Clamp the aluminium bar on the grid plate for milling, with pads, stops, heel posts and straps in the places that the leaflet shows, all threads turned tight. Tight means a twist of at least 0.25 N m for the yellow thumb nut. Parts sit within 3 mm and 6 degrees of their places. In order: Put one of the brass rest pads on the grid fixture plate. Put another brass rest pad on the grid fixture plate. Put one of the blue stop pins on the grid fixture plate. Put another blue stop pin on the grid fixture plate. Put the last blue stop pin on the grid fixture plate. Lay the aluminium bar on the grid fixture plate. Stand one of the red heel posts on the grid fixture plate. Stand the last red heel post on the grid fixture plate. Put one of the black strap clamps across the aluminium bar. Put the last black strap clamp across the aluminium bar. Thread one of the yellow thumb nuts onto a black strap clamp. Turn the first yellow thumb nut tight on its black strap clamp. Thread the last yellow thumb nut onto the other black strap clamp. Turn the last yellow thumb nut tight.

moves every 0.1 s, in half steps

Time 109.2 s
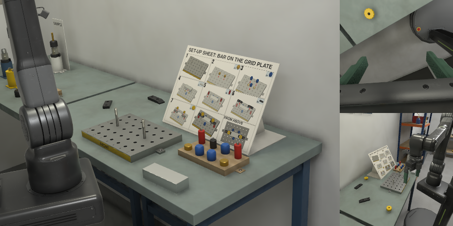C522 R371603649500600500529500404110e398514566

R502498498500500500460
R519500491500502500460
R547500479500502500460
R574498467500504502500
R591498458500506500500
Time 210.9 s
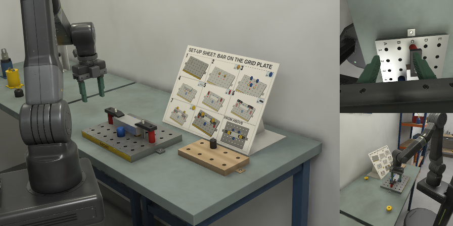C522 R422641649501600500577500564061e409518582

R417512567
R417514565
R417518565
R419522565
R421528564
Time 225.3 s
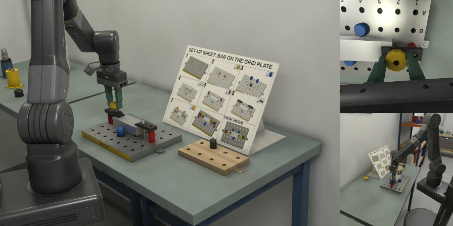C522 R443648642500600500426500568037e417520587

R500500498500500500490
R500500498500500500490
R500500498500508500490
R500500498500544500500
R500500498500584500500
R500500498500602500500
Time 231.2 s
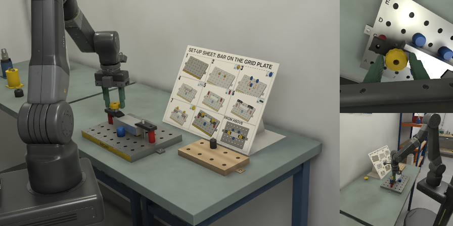C522 R443649642500600500594500467046e417520587

R500498498500394500500
R500500498500394498500
R500500498500394498500
R500500498500396500500
R500498500500396500500
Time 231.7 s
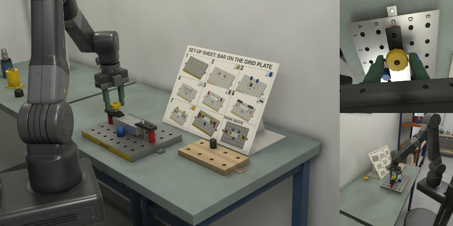C522 R443649643500600500573500568046e417520587

R502498498500394500500
R500498498500394500500
R500500498500394500500
R500500498500394500500
R502500498500396500500
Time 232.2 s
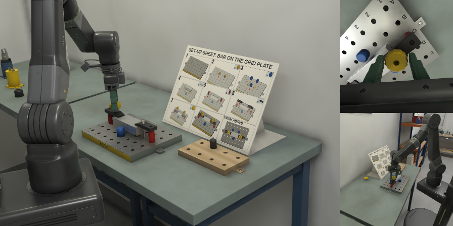C522 R443649643500600500484500599046e417520587

R502498498500396500500
R500498498500402500500
R500498498500438500500
R500500498502476500500
hold
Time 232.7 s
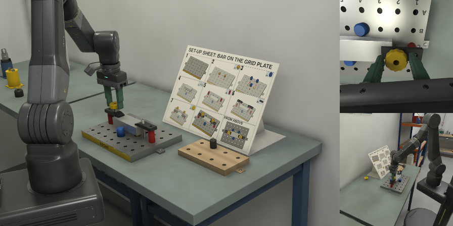C522 R443649643500600500426500567046e417520587

R500498498500500500460
R500498498500502500460
R500500498500502500460
hold
R502498498500500500460
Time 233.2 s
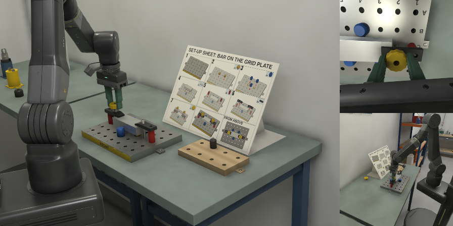C522 R443649642500600500427500568037e417520587

R500498498500500500490
R500498498500506500490
R500498498500544500490
R500498498500584500500
R502498498500602500500
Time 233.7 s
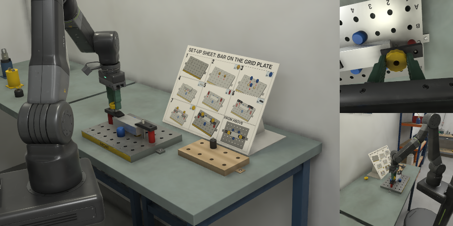C522 R443649643500600500451500587036e417520587

R502498498500604500500
R502498498500604500500
R502498498500606500500
R502498498500606500500
R502498498500606500500
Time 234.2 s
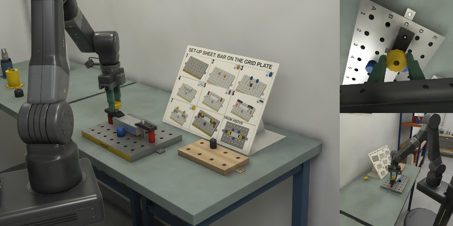C522 R443649643500600500545500589036e417520587

R502498498500606500500
R501498496500606500500
R501498496500606500500
R499498496500606500500
R499498496500606500500
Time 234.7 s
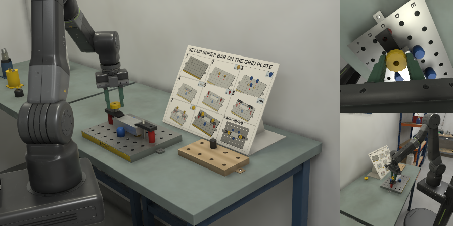C522 R443649643500600500599500512036e417521587

R499498496500606500500
R499498496500606500500
R499498496500604500500
R499498496500604500500
R499498496500606500500
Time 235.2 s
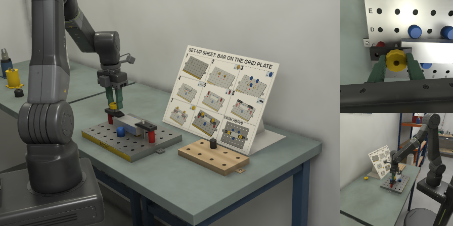C522 R443649643500600500566500425036e417521587

R497498496500606500500
R497498496500606500500
R497498496500606500500
R497498496500606500500
R498498498500606500500
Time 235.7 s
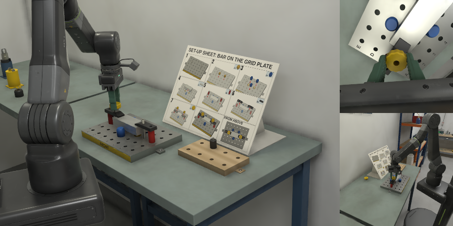C522 R444649643500600500473500404036e417521587

R498498498500606500500
R498498498500606500500
R498498498500606500500
R498498498500604500500
R498498498500598500500
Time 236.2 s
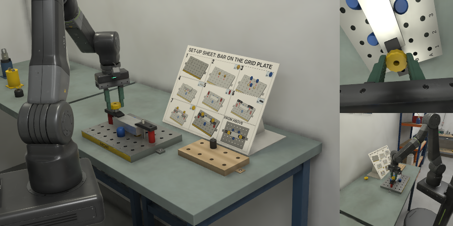C522 R443649642500600500409500460036e417521587

R498498498500562500500
R500498500500522500500
R500498500500504500500
hold
hold
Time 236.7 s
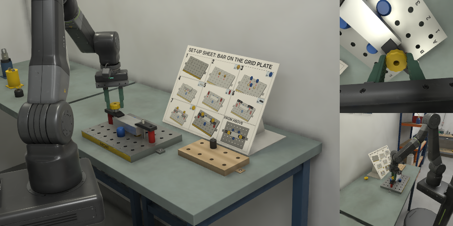C522 R443649642500600500400500496036e417521587

R500498500500498500510
hold
hold
hold
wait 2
R499500496500492500500
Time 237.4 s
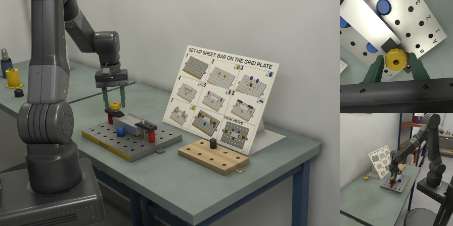C522 R443649643500600500400500496046e417521587

R499500496500456500500
R500498498500418500500
R500498498500398500500
R500498498500394500500
R500500498500394500500
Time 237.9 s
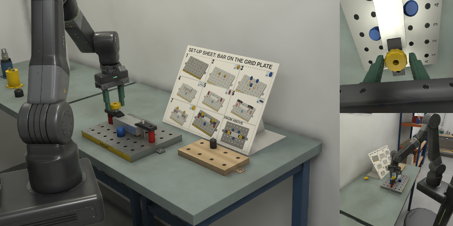C522 R443649642500600500427500432046e417520587

R500500498500396500500
R502500498500396500500
R502498498500394500500
R500498498500394500500
R500498498500394500500
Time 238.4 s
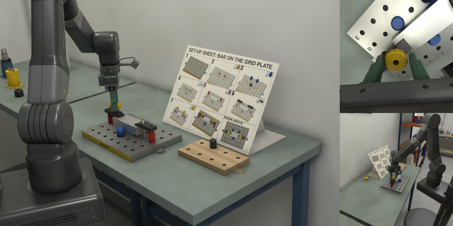C522 R443649642500600500516500401046e417520587

R500500500500394500500
R500500500500396500500
R500498498500396500500
R502498498500394500500
R502500498500394500500
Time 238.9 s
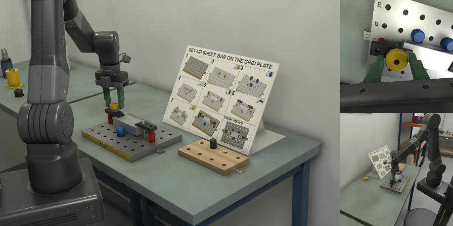C522 R443649643500600500591500458046e417520587

R500500498500394500500
R500498498500394500500
R500498498500394500500
R500500498500396500500
R500500498500396498500
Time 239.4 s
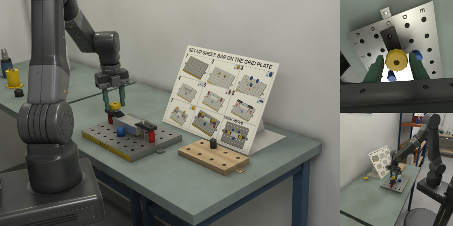C522 R443649643500600500585500552046e417521587

R502498498500394498500
R502498498500394500500
R500498498500394500500
R500500498500394500500
R500500498500394500500
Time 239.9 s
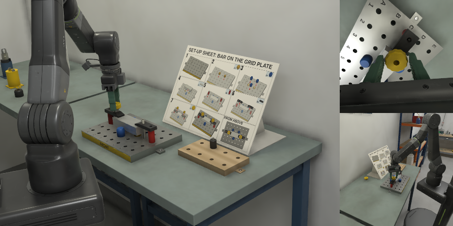C522 R443649643500600500503500600046e417521587

R500500498500396500500
R500498498500396500500
R500498498500402500500
R502498498500438500500
R502500498500476500500
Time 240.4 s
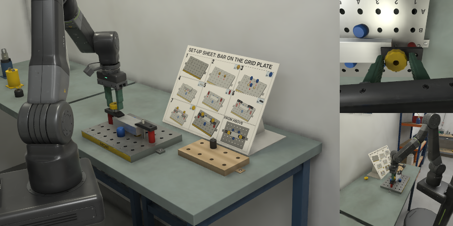C522 R443649643500600500429500571046e417521587

hold
R500498498500502500460
R500498498500502500460
R500498498502500500460
hold
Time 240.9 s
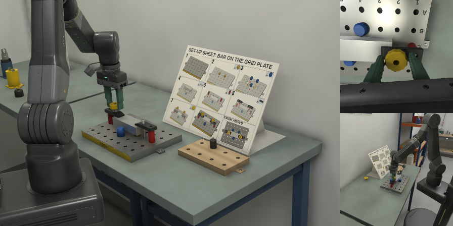C522 R443649643501600500426500567037e417520587

R500500498500500500463
hold
R500500498500508500500
R500500498500544500500
R500500498500582502500
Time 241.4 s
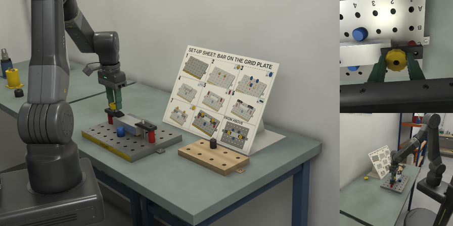C522 R443649643501600500436500577036e417520587

R500500498500602502500
R500500498500606500500
R500500498500606500500
R500500498502606500500
R500500498502606500500
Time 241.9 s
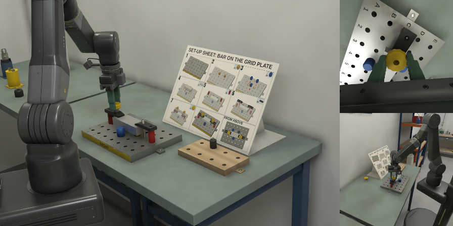C522 R443649643500600500536500593036e417521587

R500500498502606500500
R500500498502604500500
R500500498502604500500
R500500498502606500500
R500500498502606500500
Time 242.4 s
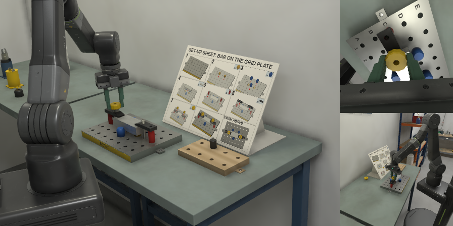C522 R443649643500600499597500522036e417521587

R500500498502606500500
R499500496502606500500
R499500496502606500500
R499500496502606500500
R499500496500606500500
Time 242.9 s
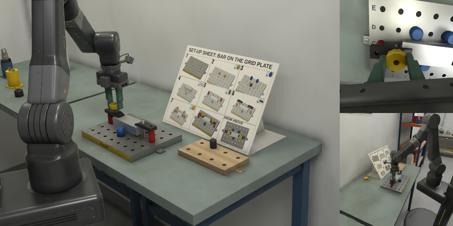C522 R443649643500600500573500431036e417521587

R500500498500606500500
R500500498500606498500
R500500498500604500500
R500500498500604500500
R500500498500606500500
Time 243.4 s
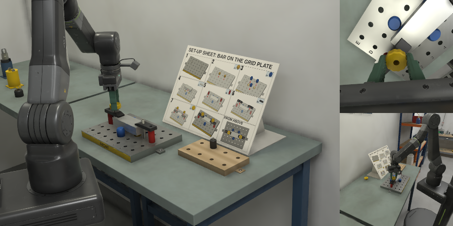C522 R443649643500600500493500400036e417521587

R500500498500606500500
R500500498500606500500
R500500498500606500500
R500500498500606500500
R500500498500606500500
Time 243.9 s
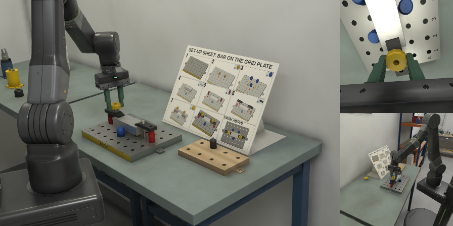C522 R443649643500600500409500459036e417521587

R500500498500598500500
R500500498500562500500
hold
R500500498500504500500
hold
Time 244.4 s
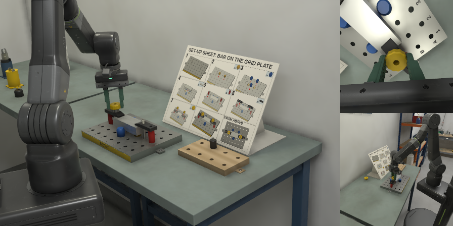C522 R443649643500600500400500496036e417521587

hold
R500500498500500500510
hold
hold
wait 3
R500498498500492500500
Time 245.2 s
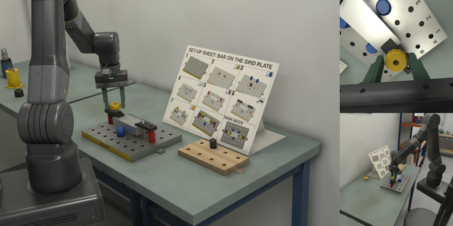C522 R443649643500600500400500496046e417521587

R500498498500456500500
R500498498500418500500
R502498498500398500500
R502498498500394500500
R500500498500394500500
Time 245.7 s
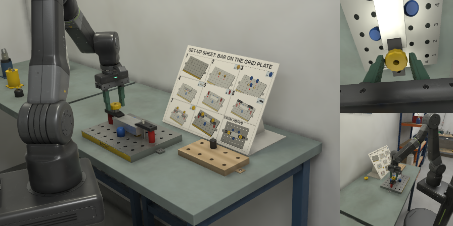C522 R443649643500600500427500432046e417521587

R500500498500396500500
R500500498500396500500
R500498498500394500500
R500498498500394500500
R500498498500394500500
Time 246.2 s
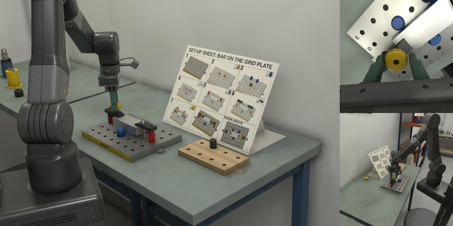C522 R443649643500600500506500400046e417521587

R502500498500394500500
R502500498500394500500
R500500498500396500500
R500498498500396500500
R500498498500394500500
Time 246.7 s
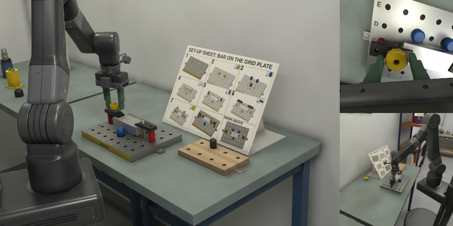C522 R443649643500600500586500450046e417521587

R500498498500394500500
R500500498500394500500
R502500498500394498500
R502500498500396498500
R500498498500396500500
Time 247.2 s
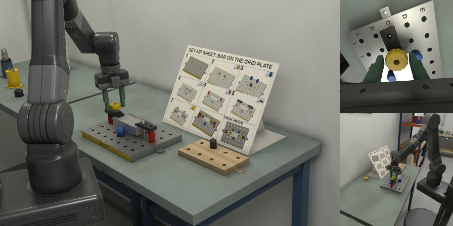C522 R443649642500600500585500553046e417521587

R500498498500394500500
R500498498500394500500
R500500498500394500500
R500500500500394500500
R502500498500394500500
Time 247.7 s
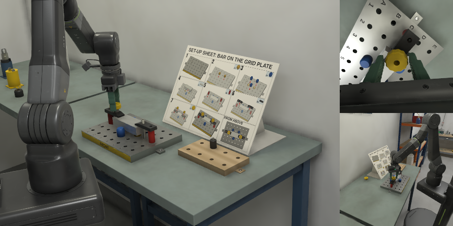C522 R443649643500600500503500600046e417521587

R500498498500396500500
R500498498500396500500
R500498498500402500500
R502500498500438500500
R502500498500476500500
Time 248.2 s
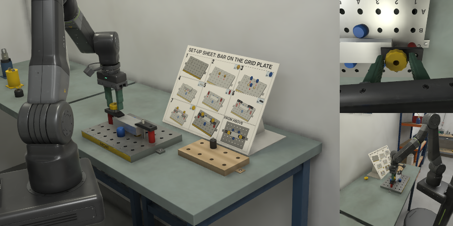C522 R443649643500600500427500569046e417521587

hold
R500498498500500500460
R500498498502502500460
R500498498502502500460
R500500498500500500460
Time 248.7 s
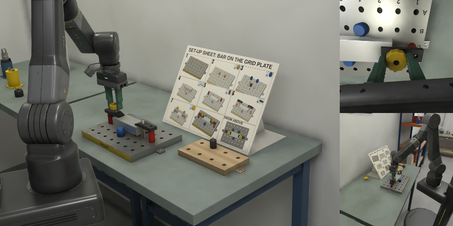C522 R443649643500600500426500567037e417521587

R500500498500508500500
R500500498500546500500
R500500498500586500500
R500500498500606502500
R500500498500610502500
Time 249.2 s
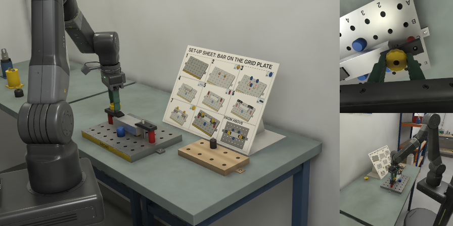C522 R443649643501600500470500595036e417521587

R500500498500610500500
R500500498500610500500
R500500498502612500500
R500500498502612500500
R500500498502610500500
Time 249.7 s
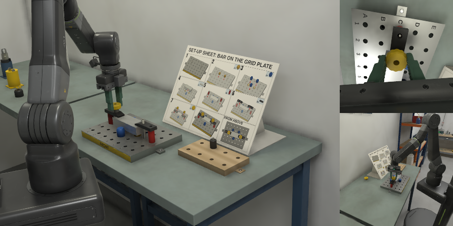C522 R443649643500600500567500575036e417521588

R500500498502610500500
R499500496502610500500
R499500496502610500500
R499500496502610500500
R499500496502612500500
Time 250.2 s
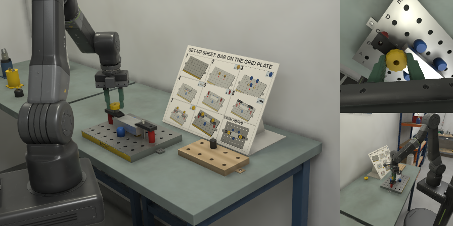C522 R443649643500600500598500482036e417521588

R499500496502612500500
R499500496502610500500
R499500496500610500500
R499500496500610500500
R500500498500610500500
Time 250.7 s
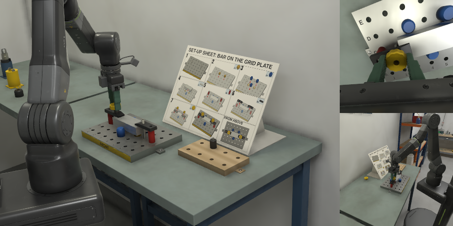C522 R443649643500600500545500411036e417521588

R500500498500606500500
R500500498500586500500
R500500498500562500500
R500500498500550500500
R498500498500548500500
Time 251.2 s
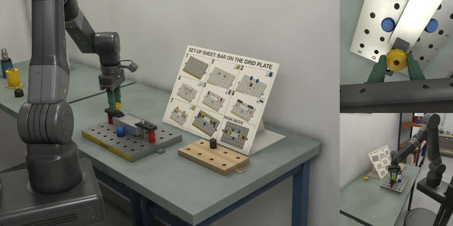C522 R443649643500600500465500406036e418521588

R498500498500548500500
R500500498500546500500
R500500498500530500500
hold
R500500498500506500500
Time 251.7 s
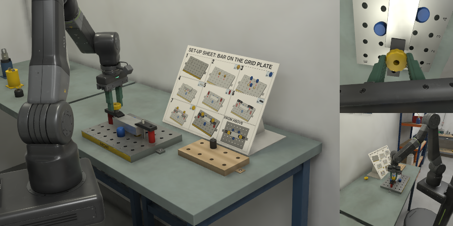C522 R443649643500600500441500420036e417521588

hold
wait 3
R500500498500504500515
hold
hold
hold
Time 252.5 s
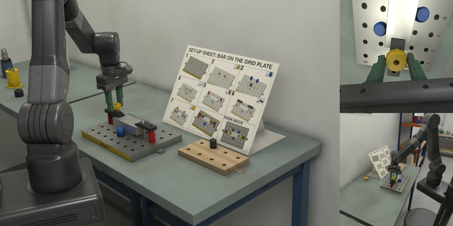C522 R443649643500600500440500420050e417521588

hold
R500498498
hold
hold
hold
R502466498500500500509
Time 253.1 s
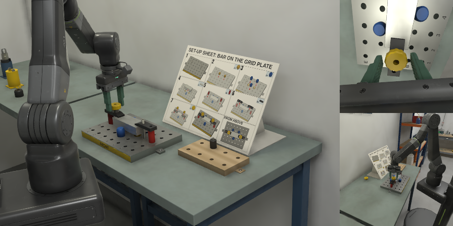C522 R443649643500600500439500421051e417521588

R504434501
R514412512500502500500
R530412528500504500500
R550430549500506500500
R566456565
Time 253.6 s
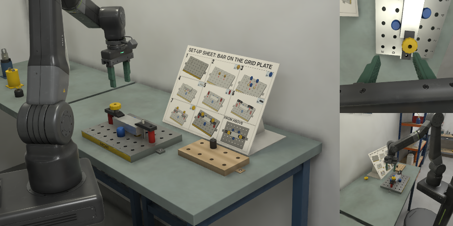C522 R449629649500600500437500423060e418518580

R576480574500504500500
R580494575500506500500
R580504575500508500500
R578512575500506498500
R578518573502506498500
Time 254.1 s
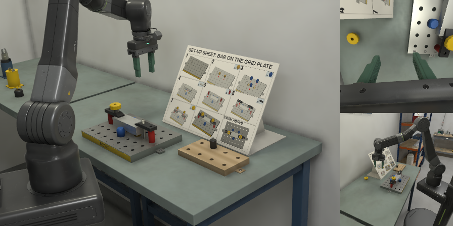C522 R473629671500600499432500426060e429528598

R575524572502506500500
R573534570502506500500
R571544568502506498500
R564558561502506498500
R554572553500506500500
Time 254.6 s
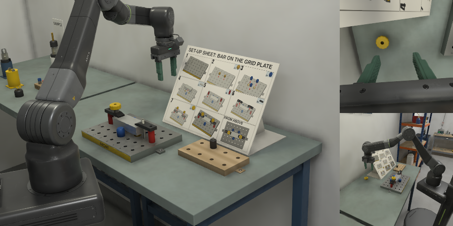C522 R492641690500600500428500430060e441546617

R543586542500506500500
R531592530
R516584516502504498500
R507568507
R500538502
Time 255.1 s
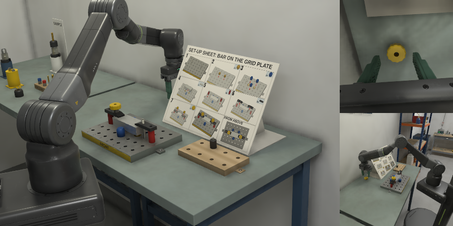C522 R498663696500600499426500433060e448563628

R500512498502500500500
hold
hold
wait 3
R496496499
hold
